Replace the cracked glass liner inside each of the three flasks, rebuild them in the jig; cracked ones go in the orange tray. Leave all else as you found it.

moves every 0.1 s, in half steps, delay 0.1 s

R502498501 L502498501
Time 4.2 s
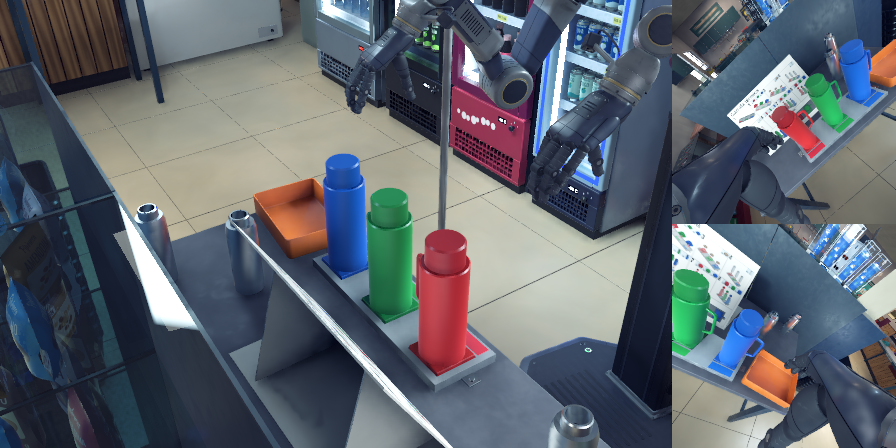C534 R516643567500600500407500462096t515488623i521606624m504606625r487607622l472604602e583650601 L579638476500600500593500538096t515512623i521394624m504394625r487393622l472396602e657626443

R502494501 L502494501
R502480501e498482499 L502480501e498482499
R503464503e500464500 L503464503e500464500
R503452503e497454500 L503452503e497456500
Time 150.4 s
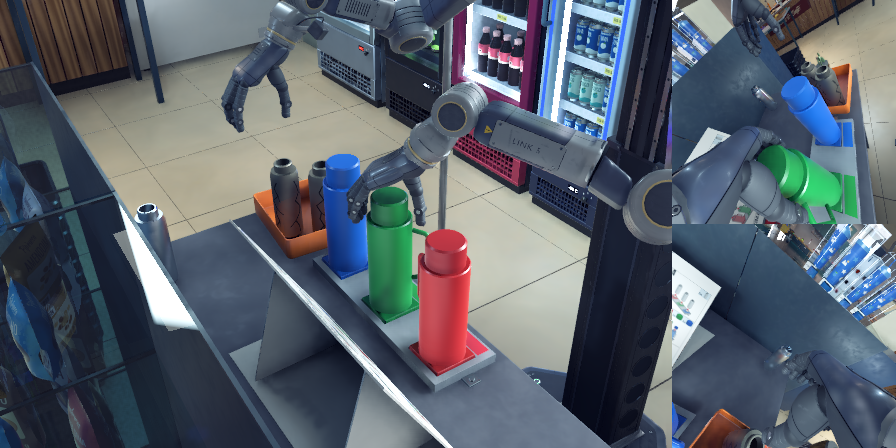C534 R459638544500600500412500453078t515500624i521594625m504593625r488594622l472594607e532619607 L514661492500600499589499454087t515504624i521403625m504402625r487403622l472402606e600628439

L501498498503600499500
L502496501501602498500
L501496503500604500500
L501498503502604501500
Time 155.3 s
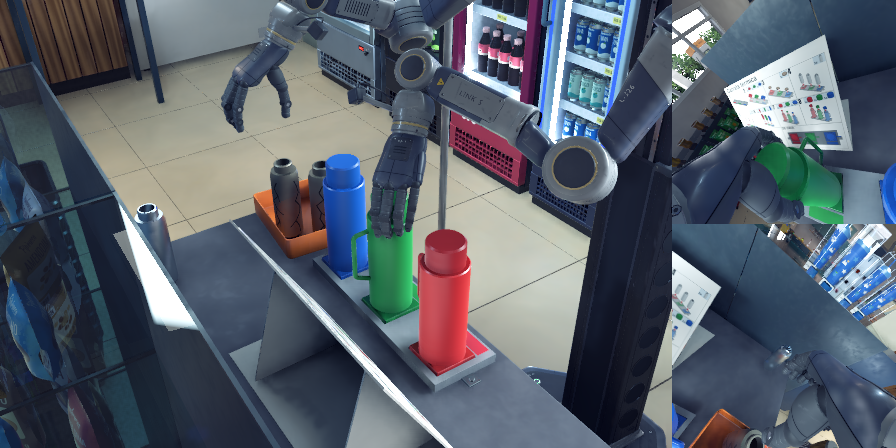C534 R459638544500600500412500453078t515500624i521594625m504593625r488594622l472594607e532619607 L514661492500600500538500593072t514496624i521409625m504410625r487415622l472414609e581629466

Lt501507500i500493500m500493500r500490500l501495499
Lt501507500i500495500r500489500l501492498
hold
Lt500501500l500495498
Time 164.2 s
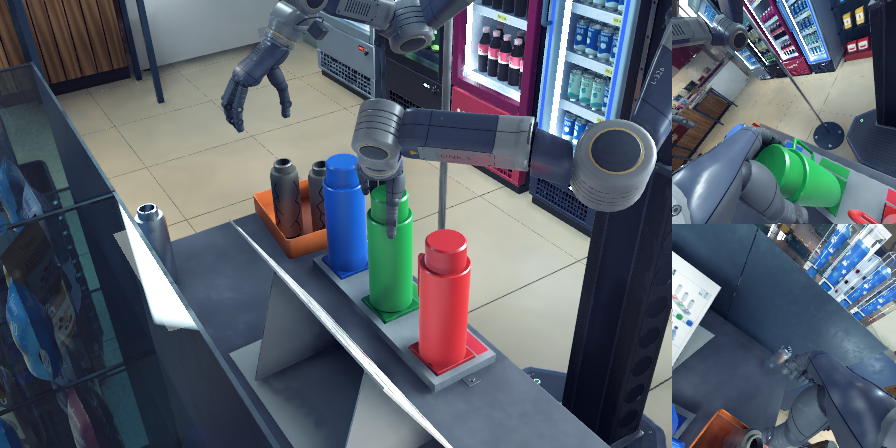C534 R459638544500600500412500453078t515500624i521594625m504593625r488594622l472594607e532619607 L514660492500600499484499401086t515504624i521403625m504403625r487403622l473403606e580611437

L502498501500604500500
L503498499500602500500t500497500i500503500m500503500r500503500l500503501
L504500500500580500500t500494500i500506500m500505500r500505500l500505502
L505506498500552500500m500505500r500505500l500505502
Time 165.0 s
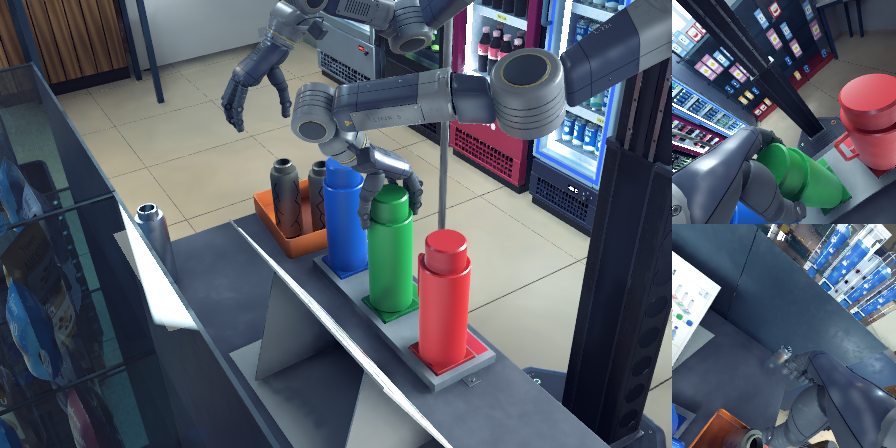C534 R459638544500600500412500453078t515500624i521594625m504593625r488594622l472594607e532619607 L514660492500600500410500456074t515499624i521411625m504411625r487411622l473416611e559596462

L503500499500498500500t500499500i500499500m500505500r500505500l499497498
L503500499500480500500i500501500m501500500r500505500l499497498
L503500499500458500500t501490501i500506500m500502500l499498498e514508462
L504500497500434500500t501480501i500511500m500504500
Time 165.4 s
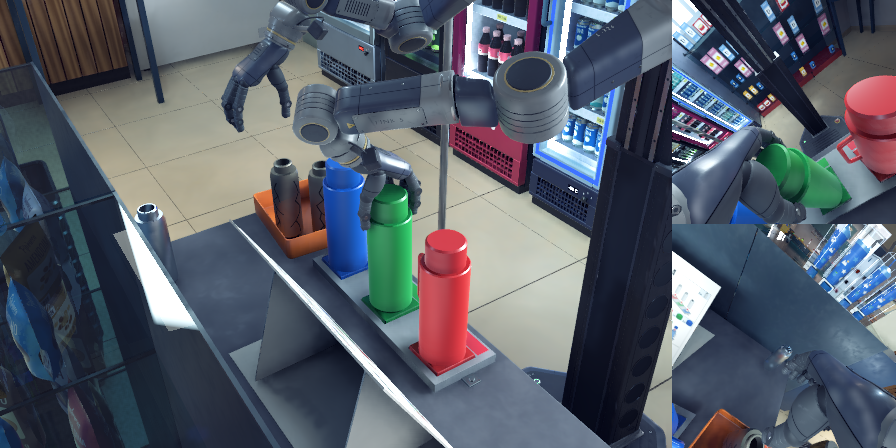C534 R459638544500600500412500453078t515500624i521594625m504593625r488594622l472594607e532619607 L514661492500600500416500446073t514500624i521411625m504413625r487417622l473418611e560597460

L504500496500412500500t502472499i499514500m500508499
L506500496502404501500t502475499i499515500
L505500498500402500500m500509499e577550427
L504500500500402500500
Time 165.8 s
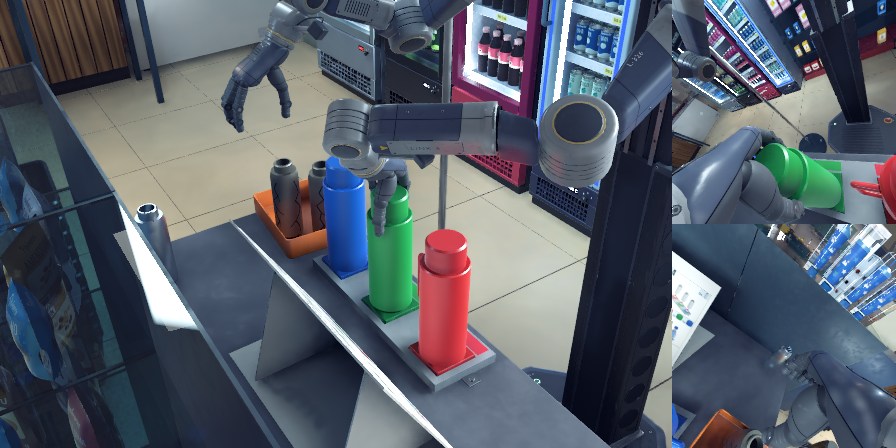C534 R459638544500600500412500453078t515500624i521594625m504593625r488594622l472594607e532619607 L514661492500600500466500406070t514496625i521411625m504412625r487418622l472416609e571605444

L504500500500402500500t504476499
L504500500500402500500e576542465
L505500498500402500500
L505502498500404500500
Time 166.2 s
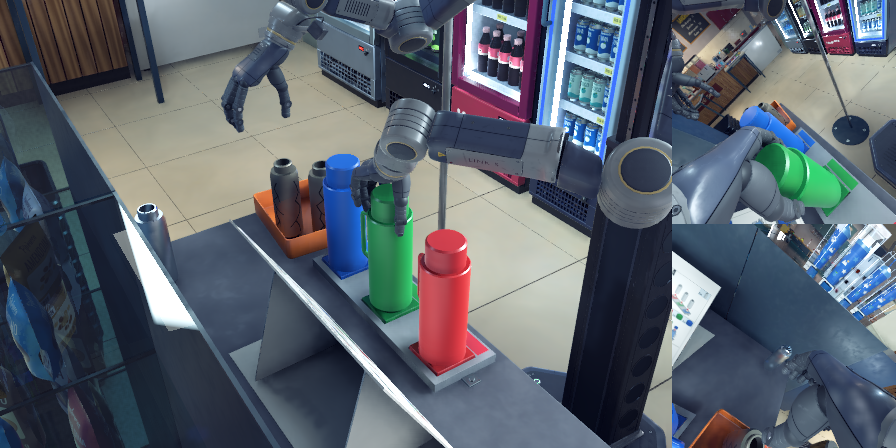C534 R459638544500600500412500453078t515500624i521594625m504593625r488594622l472594607e532619607 L514660492500600500539500408069t514496625i521411626m504412625r487418622l472416609e588615433

L504502500500404500500
L504502500498404499500
L504502500497404501500
L502502501497402501500
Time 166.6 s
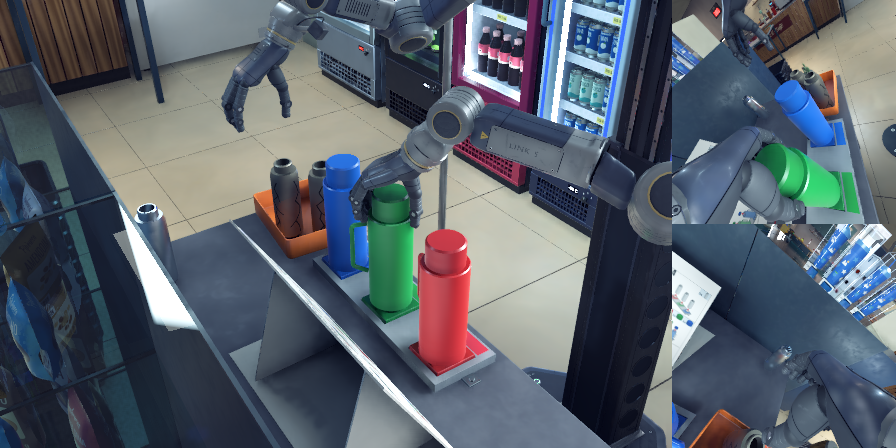C534 R459638544500600500412500453078t515500624i521594625m504593625r488594622l472594607e532619607 L514660492500600501591500458069t515496625i521411626m504412625r487418622l472416609e599624434

L503502499498402499500
L503502499498402499500e464518558
L504502500498400499500
L504502500498400499500
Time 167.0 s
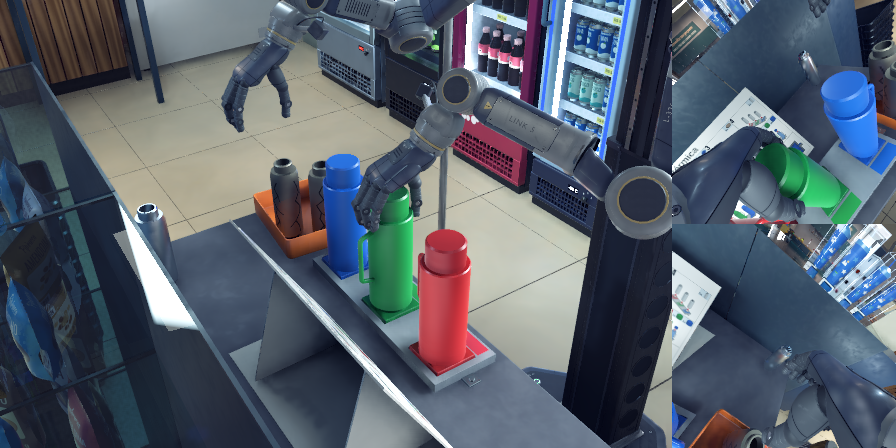C534 R459638544500600500412500453078t515500624i521594625m504593625r488594622l472594607e532619607 L514660492500600501595500531069t515496625i521411626m504412625r487418622l472416609e596631446

L504502500496402498500e434486565
L504502500496412498500
L504502500498426499500t502479499i499514499m500508499
L506500501498450499500t501490500i500506500m500504500
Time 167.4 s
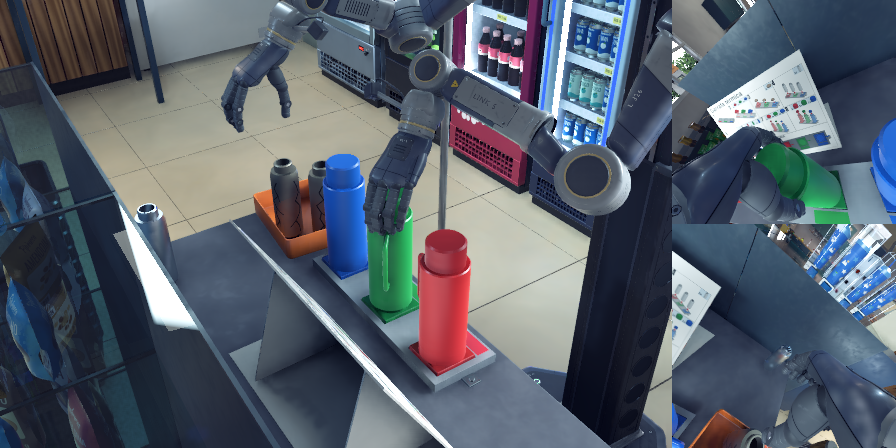C534 R459638544500600500412500453078t515500624i521594625m504593625r488594622l472594607e532619607 L513660492499600501553500585069t515496625i521411626m504412625r487418622l472416609e584629460

L506500501498476499500t500501500i500499500m500499500
L504502500498492499500t500502500i500498500m500498500r500498500l500498500
Lt500503500i500497500m500497500r500496500l500497500
Lt500503500i500497500m500496500r500495500
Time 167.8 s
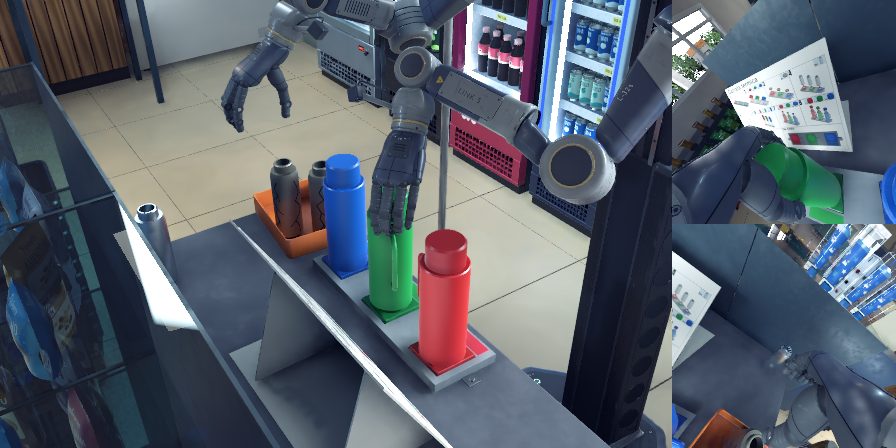C534 R459638544500600500412500453078t515500624i521594625m504593625r488594622l472594607e532619607 L514660492499600500538500593074t515498625i522409625m504410625r487417622l472415609e580628465

Lt500505500i500494500m500492500r500488500l500490498
Li499495500r500488500l500489497
L504498497m500496500
L504494497500510500500
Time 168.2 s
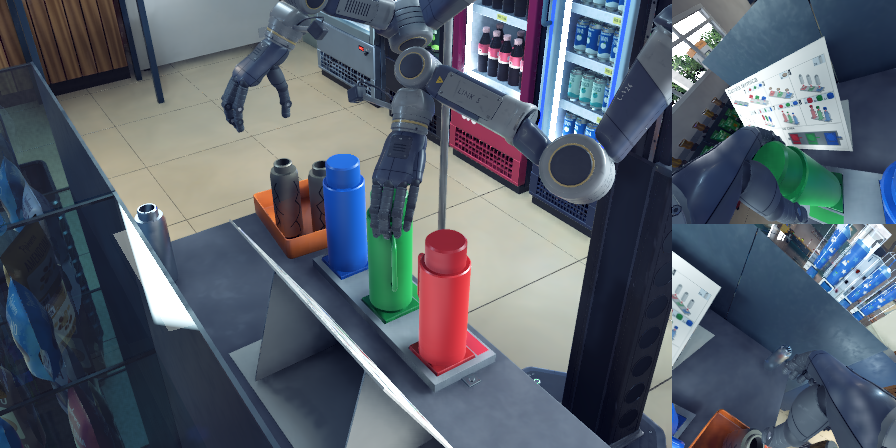C534 R459638544500600500412500453078t515500624i521594625m504593625r488594622l472594607e532619607 L514660492500600500538500593086t515503625i521403625m503403625r487404622l472403606e580628465

L503488499500526500500
L503490499500554500500e524506456
L504496497500584500500e546512436
L504498497501600498500
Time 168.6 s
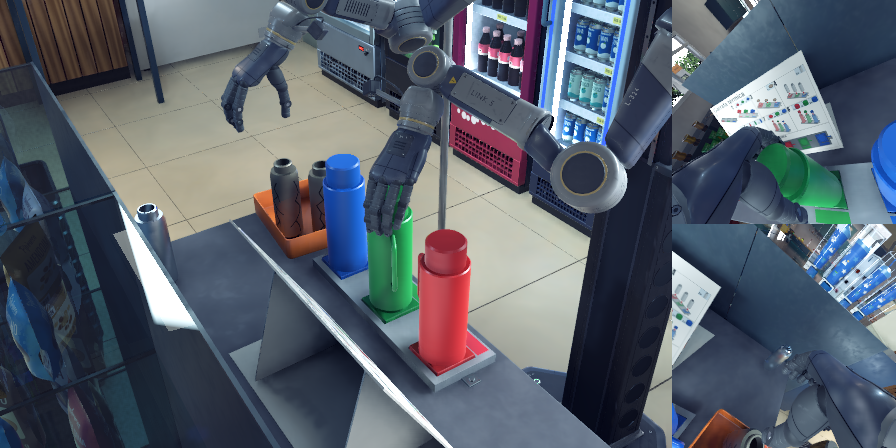C534 R458638544500600500412500453078t515500624i521594625m504593625r488594622l472594607e532619607 L514659492500600500564500576087t515504625i521402625m503403625r487402622l472403606e583629460

L505498498500604500500e563508433
L504498500502604501500
L502500501502604501500e543486437
L500498500502602501500
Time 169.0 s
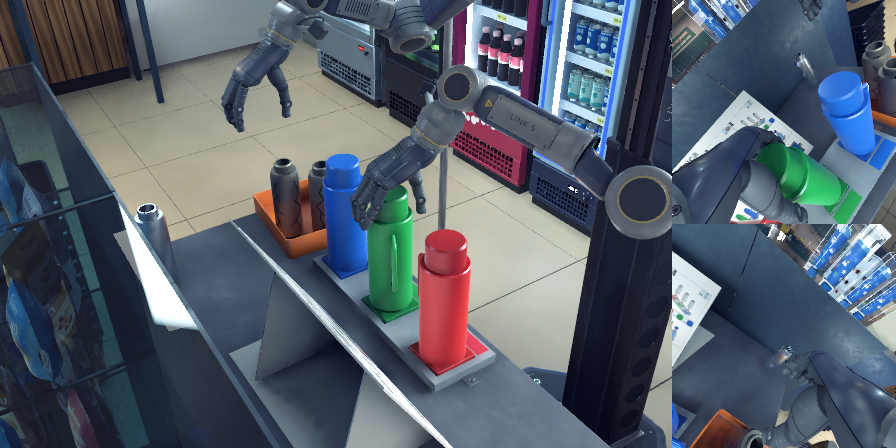C534 R459638544500600500412500453078t515500624i521594625m504593625r488594622l472594607e532619607 L514659492501600500600499508087t515504625i521402625m503403625r487402622l472403606e596631446

L502498496500600500500
L502498496500598500500
L501500498502594501500
L501498498503594499500
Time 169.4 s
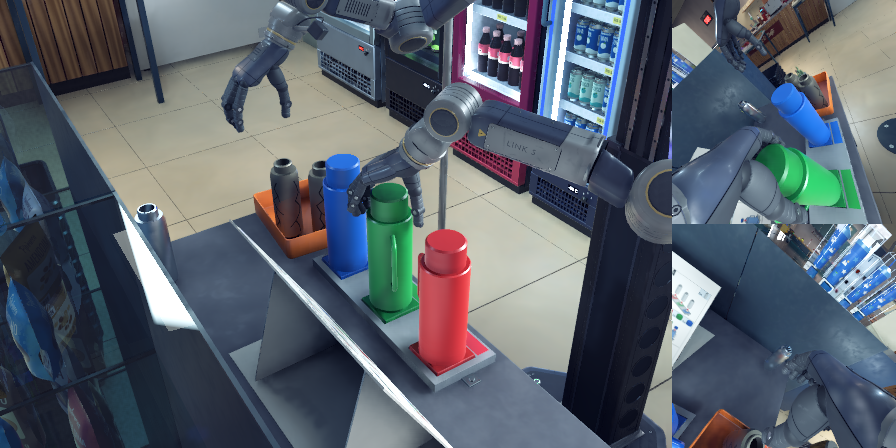C534 R459638544500600500412500453078t515500624i521594625m504593625r488594622l472594607e532619607 L514659492500600499577499437087t515504625i521402625m503403625r487402622l472403606e598623433

L501496498501598498500
L502496501502600501500
L501498503502602501500
L502498501500604500500e411446547
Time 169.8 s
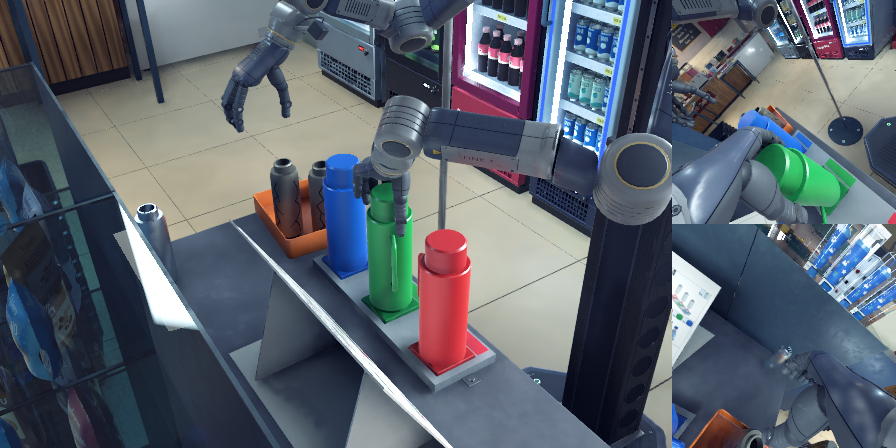C534 R459638544500600500412500453078t515500624i521594625m504593625r488594622l472594607e532619607 L514659492500600500514500401087t515504625i521402625m503403625r487402622l472403606e586614433

L502498501500604500500
L502498501502604501500
L504498500502604501500
L504500500499592502500t500496500i500505500m501505500r500505500l500505502
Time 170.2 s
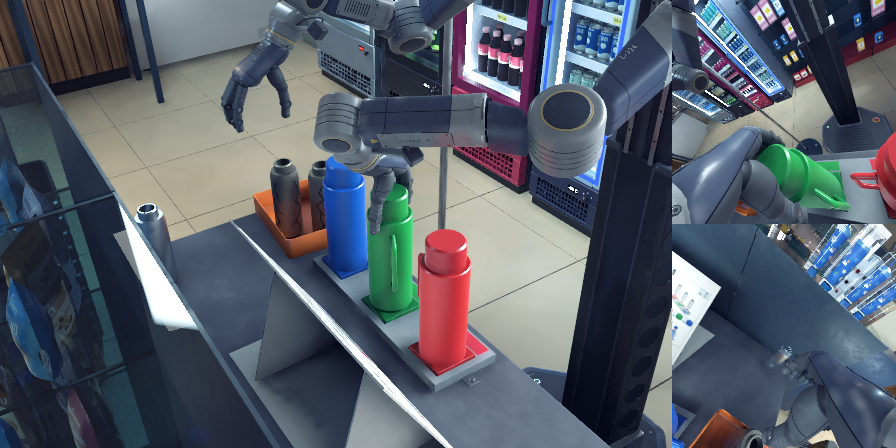C534 R458638544500600500412500453078t515500624i521594625m504593625r488594622l472594607e532619607 L514659492500600501439501421087t515504625i521402625m503403625r487402622l472403606e568603447

L505504498499566502500e461464568
L504506496500540500500t500496500i500505500m500505500r500505500l500505502
Lt500497500i500505500m500505500r500505500l500506501
L505502498t500496500i500505500m500505500r500505500l500505500
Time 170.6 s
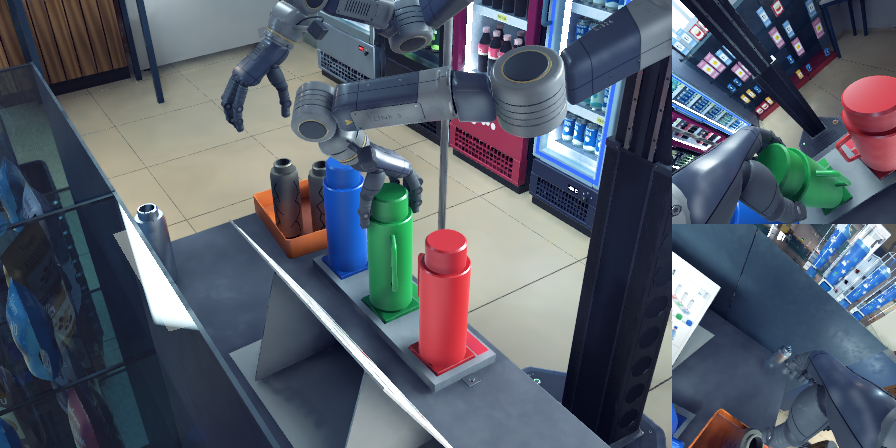C534 R459638544500600500412500453078t515500624i521594625m504593625r488594622l472594607e532619607 L514660492500600501411501455077t515499625i521408625m504408625r487408622l472410609e559595461

L505500498499500502500i500505500m500505500r500505500l500503500
Lt500502500i501500500m500505500r500505500l499499499
Lt500499500i500501500m500501500r500505500l499497498
L503500499500492500500t501488501i500506501m500502500l499497498
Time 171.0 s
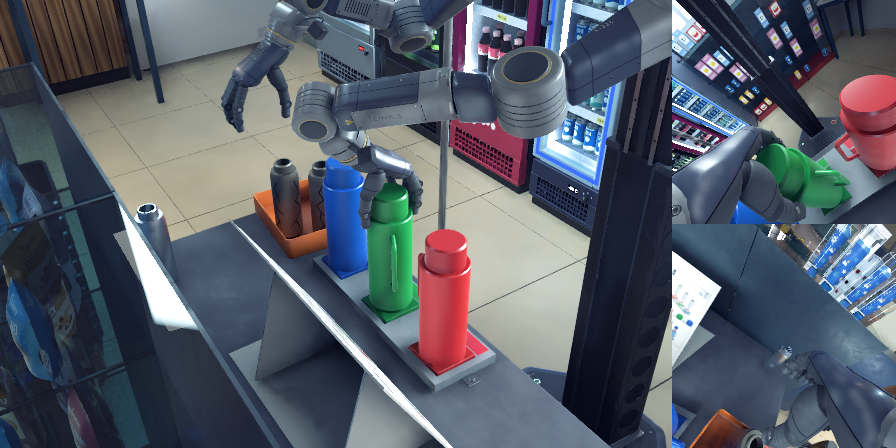C534 R459638544500600500412500453078t515500624i521594625m504593625r488594622l472594607e532619607 L514660492500600500411500455073t515500625i521410625m504413625r487414622l473418611e559595461

L503500499500470500500t501477499i500511500m500504499l499497498
L504500497500444500500t502473499i500514500m500506500l499497498
L505500498500418500500m500507499l499497498
L505498498500402500500t502476498i499515499m500508499r500501500l499497498e562546413
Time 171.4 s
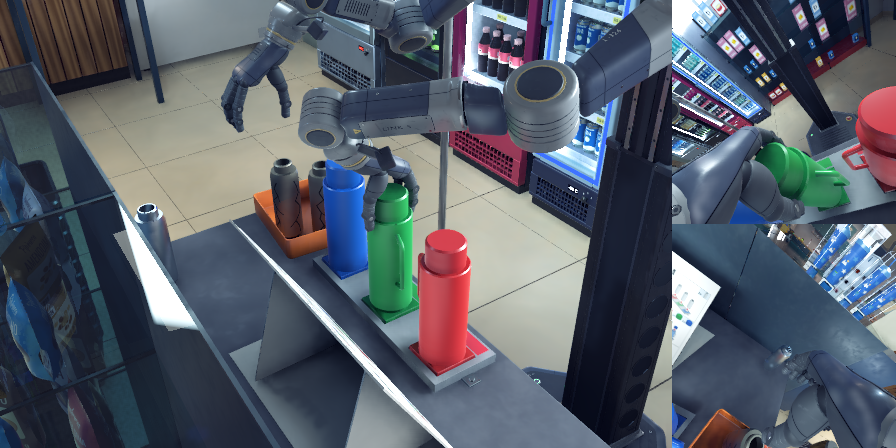C534 R458638544500600500412500453078t515500624i521594625m504593625r488594622l472594607e532619607 L513660492500600500428500430069t514496625i522411626m504412625r487417622l473418611e562598455

L505498498500398500500t503476498l499497498
L505500498500396500500l499497498
L504500500502396501500l499497498e586548445
L504498500502398501500
